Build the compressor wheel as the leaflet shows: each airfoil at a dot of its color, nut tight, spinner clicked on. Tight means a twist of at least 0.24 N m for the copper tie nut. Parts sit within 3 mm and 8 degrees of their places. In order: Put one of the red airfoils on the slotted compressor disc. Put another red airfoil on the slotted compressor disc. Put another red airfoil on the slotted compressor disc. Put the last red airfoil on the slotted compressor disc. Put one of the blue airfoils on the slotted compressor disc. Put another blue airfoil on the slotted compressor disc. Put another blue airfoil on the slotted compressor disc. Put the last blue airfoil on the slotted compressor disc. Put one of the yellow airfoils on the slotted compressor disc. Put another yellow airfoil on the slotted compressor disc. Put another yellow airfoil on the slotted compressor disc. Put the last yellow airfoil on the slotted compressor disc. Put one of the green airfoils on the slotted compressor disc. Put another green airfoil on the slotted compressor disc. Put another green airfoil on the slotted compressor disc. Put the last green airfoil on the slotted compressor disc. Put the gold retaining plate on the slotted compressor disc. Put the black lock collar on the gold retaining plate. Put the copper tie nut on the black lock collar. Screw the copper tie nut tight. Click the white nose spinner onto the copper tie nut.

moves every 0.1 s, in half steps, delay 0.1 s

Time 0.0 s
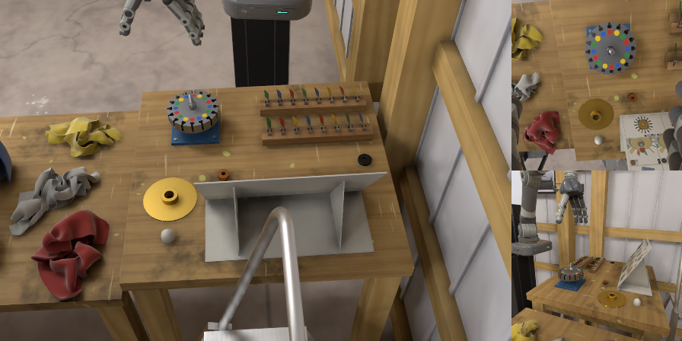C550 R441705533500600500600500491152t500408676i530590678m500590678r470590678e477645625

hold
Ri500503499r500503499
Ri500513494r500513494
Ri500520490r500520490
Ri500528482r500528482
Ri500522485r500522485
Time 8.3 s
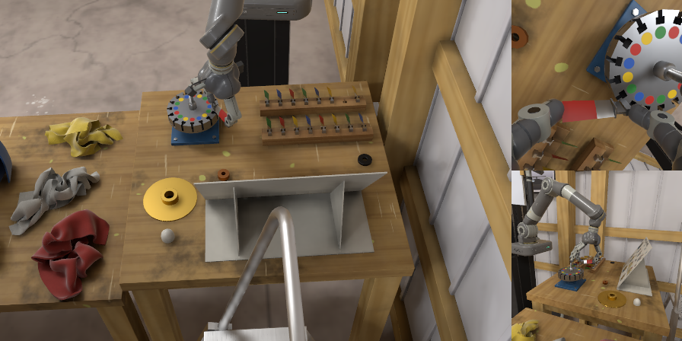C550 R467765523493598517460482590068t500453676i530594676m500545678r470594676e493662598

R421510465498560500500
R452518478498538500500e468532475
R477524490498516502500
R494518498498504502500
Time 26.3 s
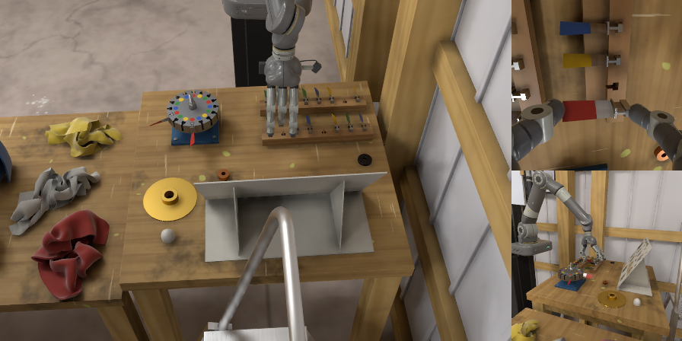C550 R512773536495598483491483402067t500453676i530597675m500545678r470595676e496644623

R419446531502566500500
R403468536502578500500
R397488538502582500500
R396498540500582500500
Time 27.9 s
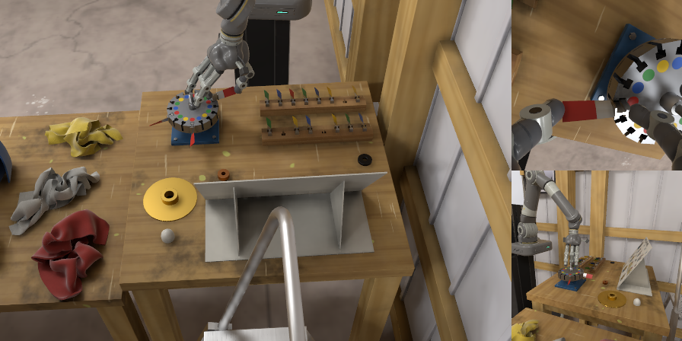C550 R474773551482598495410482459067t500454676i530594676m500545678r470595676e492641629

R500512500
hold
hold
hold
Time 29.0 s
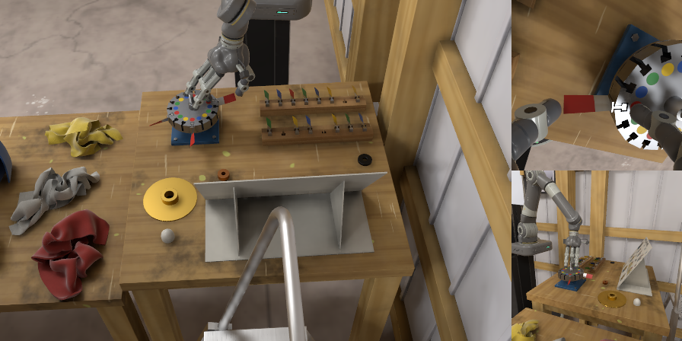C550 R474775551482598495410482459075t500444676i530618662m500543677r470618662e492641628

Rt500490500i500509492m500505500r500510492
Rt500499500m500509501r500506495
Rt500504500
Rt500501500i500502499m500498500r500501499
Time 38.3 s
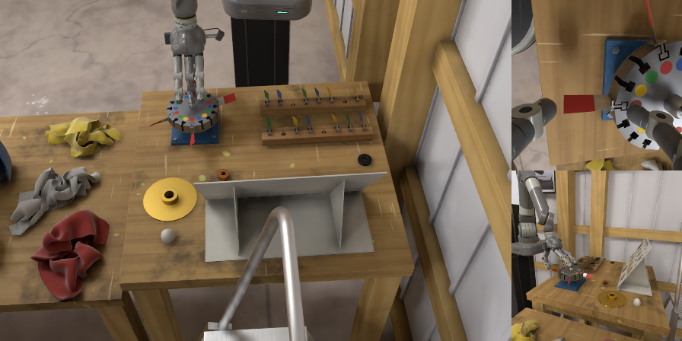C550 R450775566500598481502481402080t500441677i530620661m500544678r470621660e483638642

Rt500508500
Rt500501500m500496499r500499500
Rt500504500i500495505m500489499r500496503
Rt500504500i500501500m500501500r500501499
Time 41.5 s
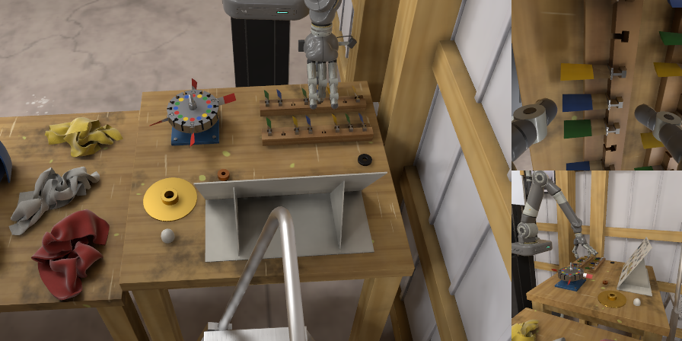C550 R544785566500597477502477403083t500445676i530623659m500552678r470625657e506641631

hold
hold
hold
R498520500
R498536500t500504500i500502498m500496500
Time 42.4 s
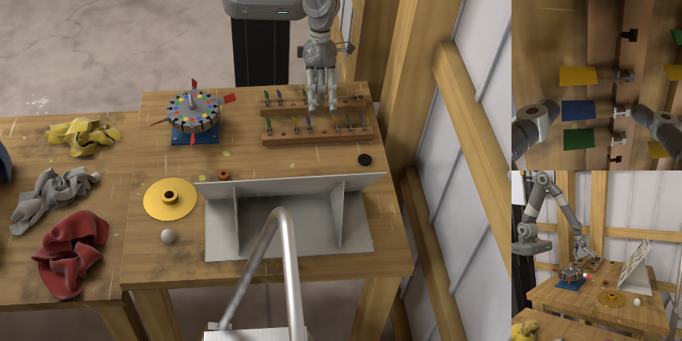C550 R544790566500597476501476403074t500449676i530622660m500547678r470625657e508642627

Rt500505500m500495500
Rt500501500m500499500
Rt500505499i500501499m500492499r500497503
Rt500509499i500497502m500485498r500493506
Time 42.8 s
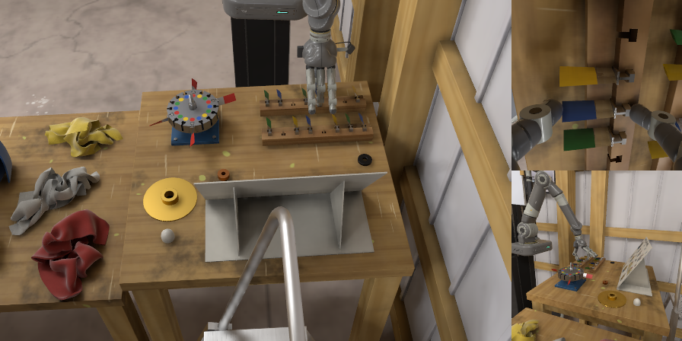C550 R544790566500597477502477403070t500452676i530622660m500546678r470625657e508642627

Rt500512499i500493505m500481497r500493506
Ri500492506r500492506
Rt500513498i500495504m500480496r500492506
Ri500498501r500492506
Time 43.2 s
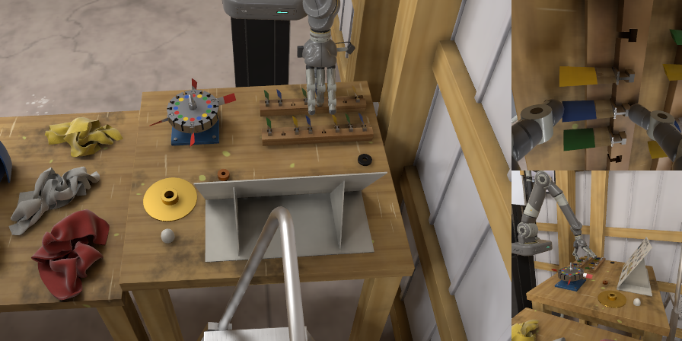C550 R544790566500597477502477403068t500453676i530610669m500544678r470617663e508642627

Rr500492505
R500496498506500504500i500499500m500480497r500492505
R500490496511500507500i500495503r500492505
R500488496510500505500i500493504r500492505
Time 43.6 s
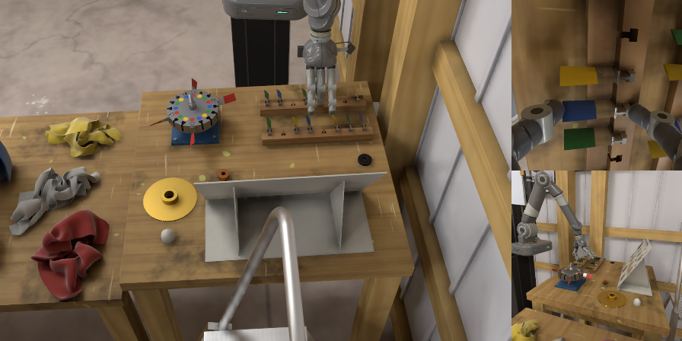C550 R544789566498598479502479402067t500453676i530608670m500544678r470607670e507643626

R500486498i500493504r500492504
R500480500
R500472500i500496502r500496502
R494454498500506500500r500496502
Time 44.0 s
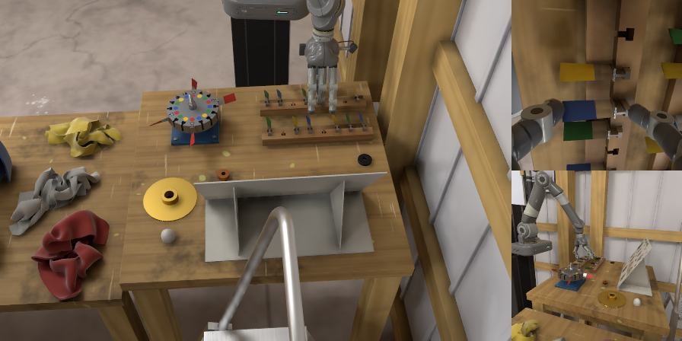C550 R544785565497598482503482402067t500453676i530601674m500544678r470598675e505642628

R485438491500516500500
R460434477500538500500i500497501
R435438460500562500500
R418448451502580500500
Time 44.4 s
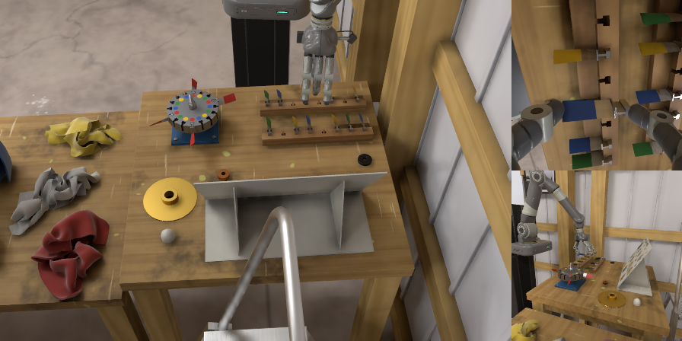C550 R537772562494598483481482403067t500453676i530597675m500544678r470595676e503638637

R410460446502588500500i500498501
R408478444500590500500
R406492444500590502500
R404498444500590502500e483520444
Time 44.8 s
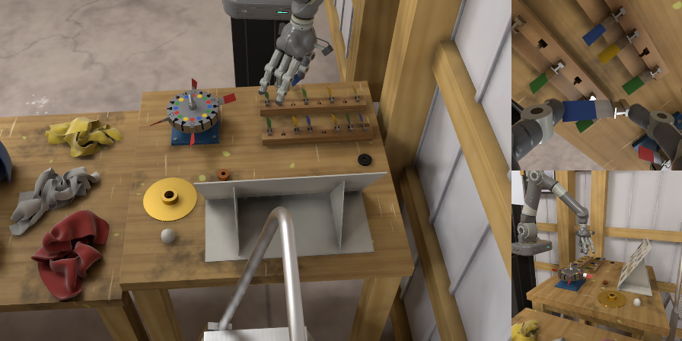C550 R518765550485599491425483436067t500453676i530595676m500544678r470595676e501640631

R404500444500590502500
R404502444500590502500
R406502444500588502500
R406500444500588502500
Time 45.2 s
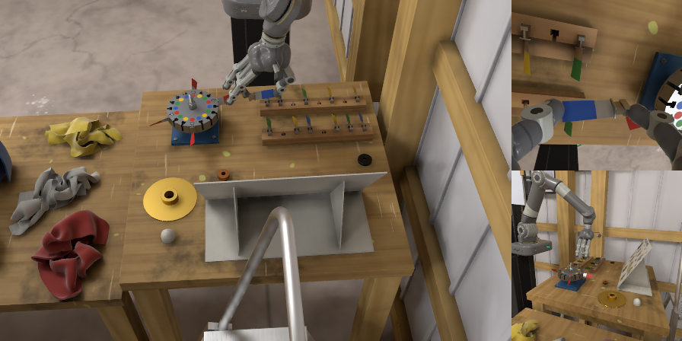C550 R496765538483598504401483500067t500453676i530595676m500544678r470595676e497646618

R404500444498590502500
R406502446498586502500
R410504448500584500500
R416506451500578500500
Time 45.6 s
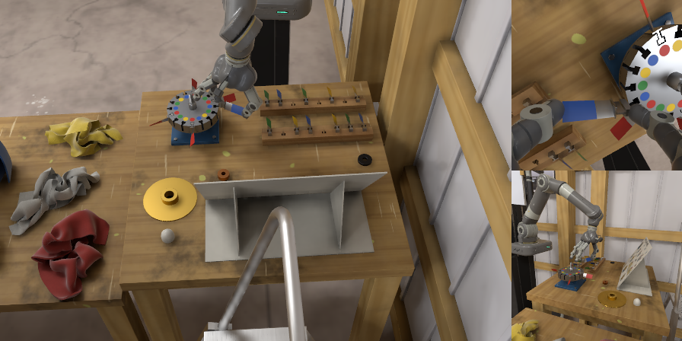C550 R476765527489598514424482562067t500453676i530595676m500544678r470595676e491656604

R423510457498570502500
R450518474498546502500e472534470
R475524488498522500500
R492518495
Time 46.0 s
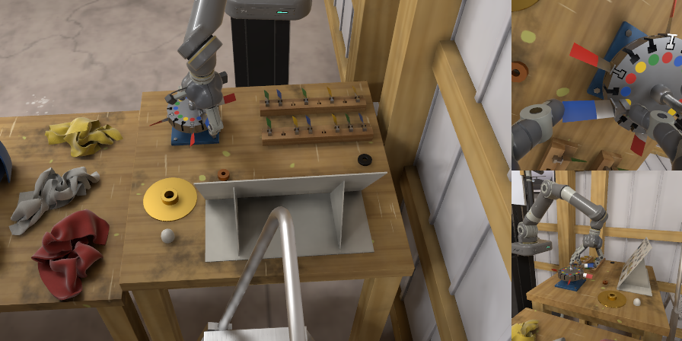C550 R462768519496598518459482589067t500453676i530595676m500544678r470595676e486665596

hold
hold
R500498500500500502500
hold
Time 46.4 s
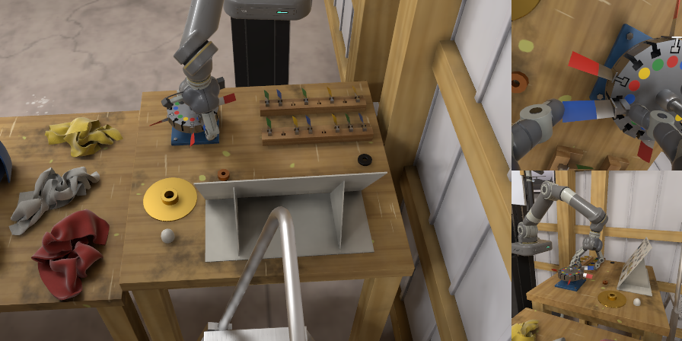C550 R461770519496598517460482590067t500453676i530595676m500544678r470595676e486665596

hold
R500508500502500498500
R500518500
R500524498
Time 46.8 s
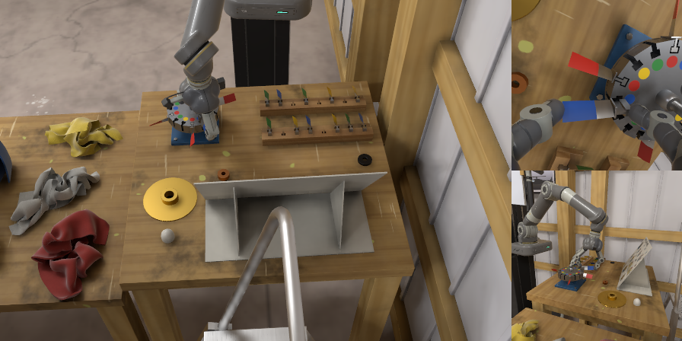C550 R461772518496598518460482590067t500453676i530595676m500544678r470595676e485666594

R500522500
R500512500
hold
hold
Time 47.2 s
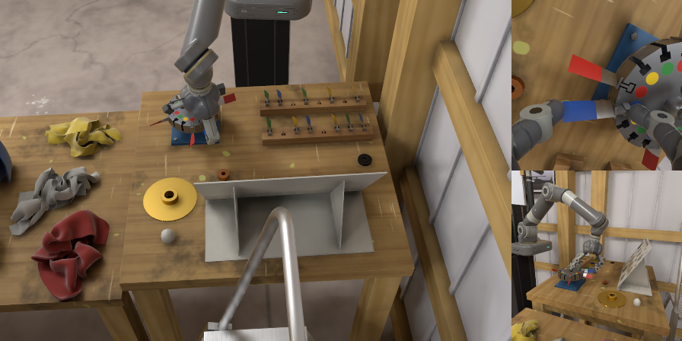C550 R461775518496598519460481590067t500454676i530595676m500545678r470595676e485667593

hold
hold
Rt500506500m500489499
Rt500499500m500499500
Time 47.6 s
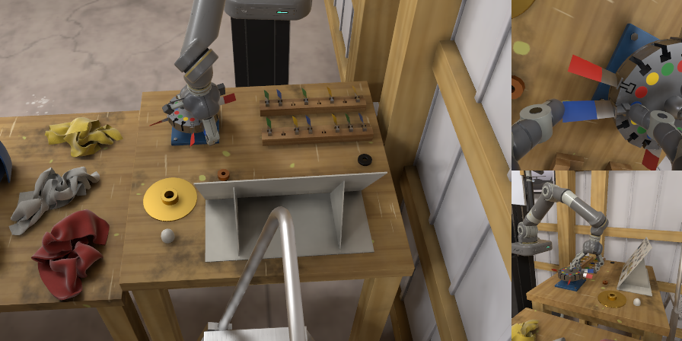C550 R461775518496598518460482590069t500453676i530595676m500545678r470595676e485667593

Rt500499500m500501500
Rt500498500m500503500
Rt500497500m500503500
Rt500487500i500527482m500498499r500527483
Rt500492501i500526483m500493499r500526483
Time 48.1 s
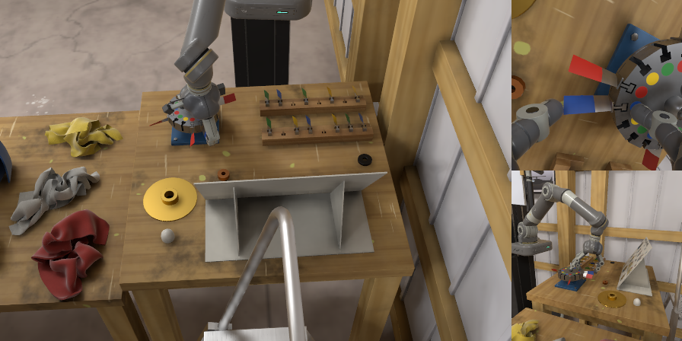C550 R461775518496598518460482590075t500449676i530599674m500548678r470600674e485667593

Rt500499500i500515491m500486498r500514491
Rt500495500i500512491m500505500r500511491
Rt500499500
Rt500504499m500511501
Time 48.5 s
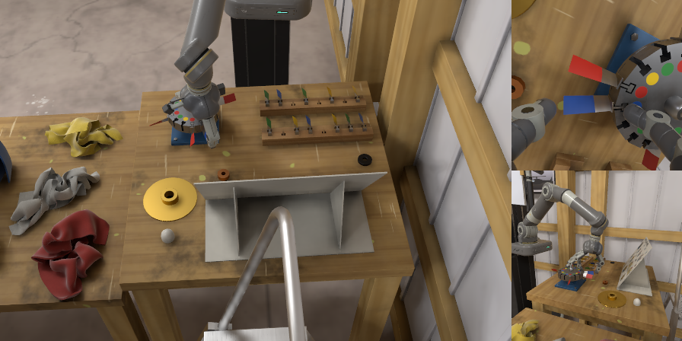C550 R461775518496598518460482590080t500442676i530622659m500546678r470622659e485667593

Rt500499500i500501499m500498500r500502499
Rt500501499i500501499m500501500r500501499
Rt500502500m500498500
Rt500504500m500503500r500501499
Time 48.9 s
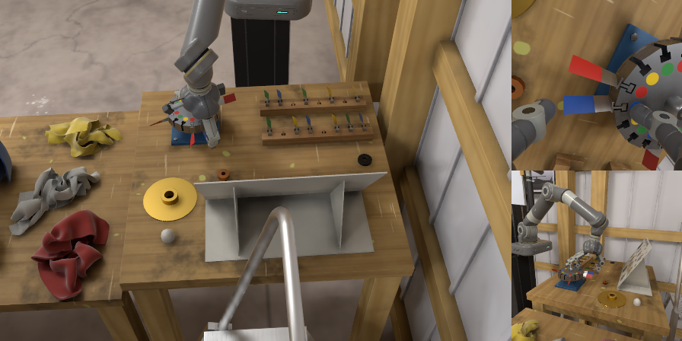C550 R461775518496598518460482590080t500444676i530624657m500548678r470622659e485667593

Rr500504496
hold
Rr500503497
Rr500504497
R502490498500498500500t500499500m500503500
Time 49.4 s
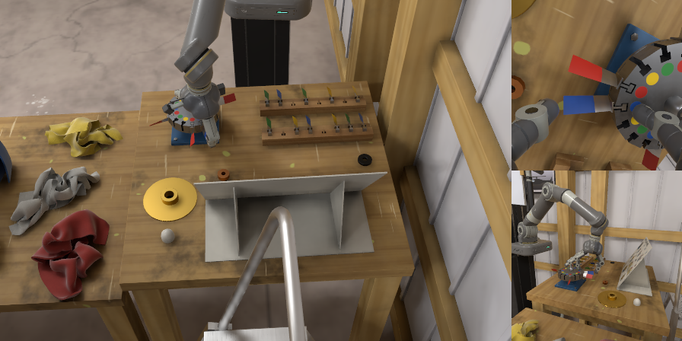C550 R461775518496598518460482590079t500447676i530625657m500549678r470623659e485667593

R506470497500496500500r500502498
R528462500500482502500
R557472509500462504500t500499500
R589482515498440506500
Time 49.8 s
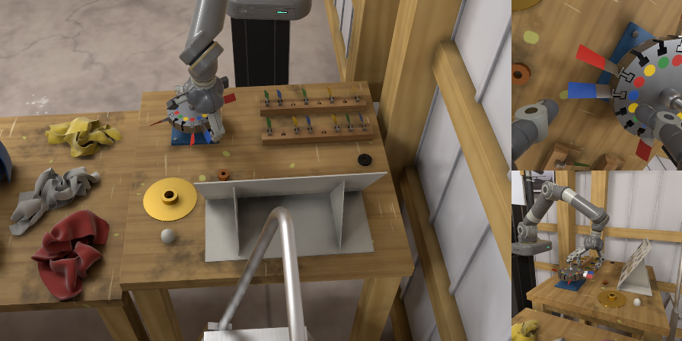C550 R470768519491598516442481580082t500446676i530625657m500552678r470625657e489663597

R611486521495424508500
R620488524495416508500
R624494524494414505500
R622498524492414505500
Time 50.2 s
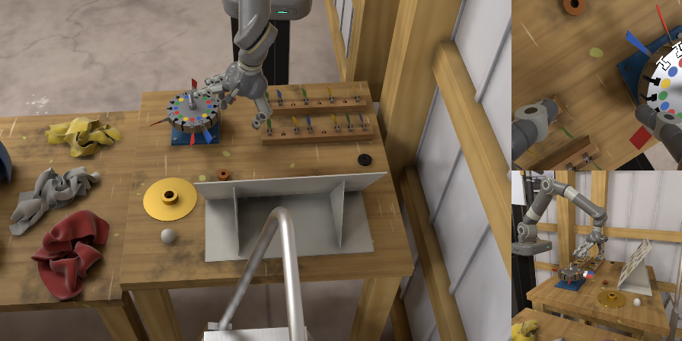C550 R493766523480598504409480537082t500446676i530625657m500552678r470625657e500653608

R620498526492414503500e522468550
R620500526492414501500e512472545
R618500524490416499500
R618500524490416497500
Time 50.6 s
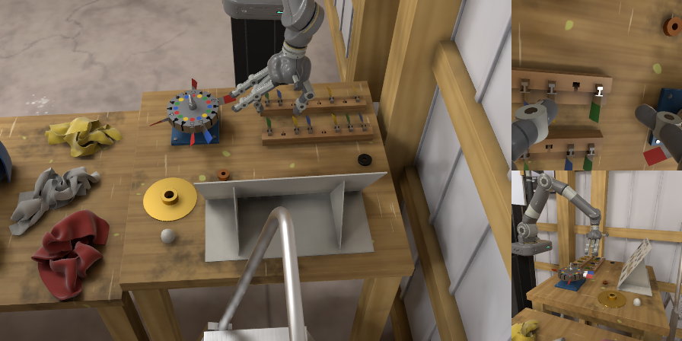C550 R523766528484597481408478466082t500446676i530625657m500552678r470625657e504646618

R618500526492414497500
R616502524492414495500
R615504522493416491500
R611514519495418492500
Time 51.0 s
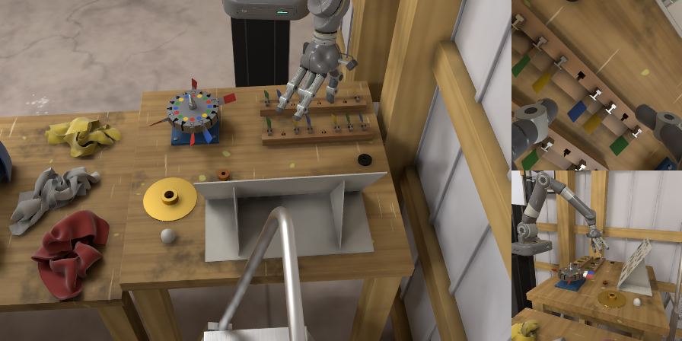C550 R547767533501596471442477422082t500446676i530625657m500552678r470625657e505644622

R605532517495422492500
R595550514497430490500e477530444
R581560513499438490500
R559560509499454492500
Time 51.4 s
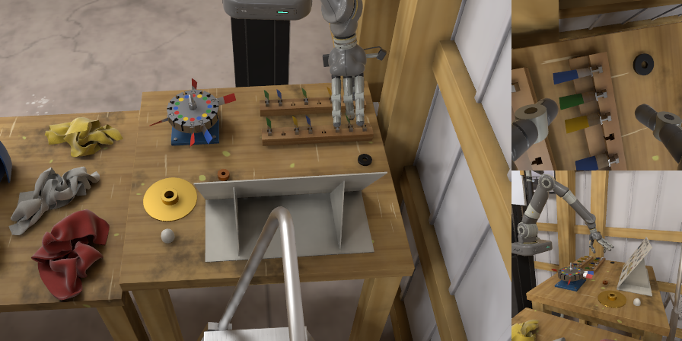C550 R569776537521594475491476403082t500446676i530625657m500552678r470625657e502650612

R534554505501476494500
R512536501500492496500
R500516498
hold
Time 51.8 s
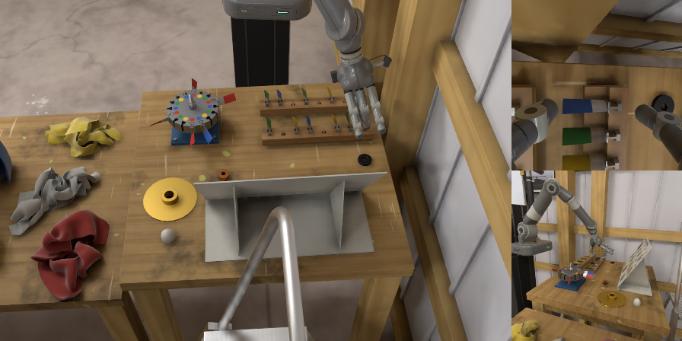C550 R574784537526594477502476403082t500446676i530625657m500552678r470625657e502655605

hold
hold
hold
R500520498
R500536498t500504500m500496500
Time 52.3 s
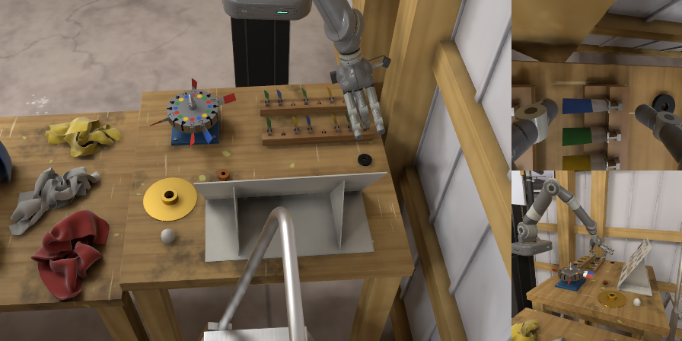C550 R574786537526594477501476403082t500446676i530625657m500552678r470625657e502656604

R500528498t500505500m500495500
R500512500m500495500
Rt500505500m500495500
Rt500505500m500495500
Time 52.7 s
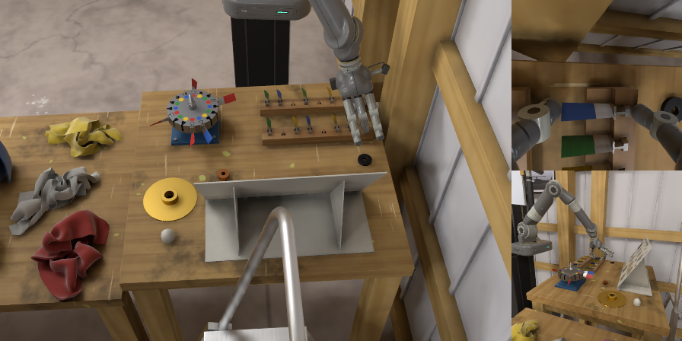C550 R574790537526594477501476403073t500450676i530625657m500548678r470625657e504657602

Rt500505500m500500501
Rt500502500i500499501m500496500r500499501
Rt500505499i500495504m500490499r500495504
Rt500509498i500493506m500482497r500493506
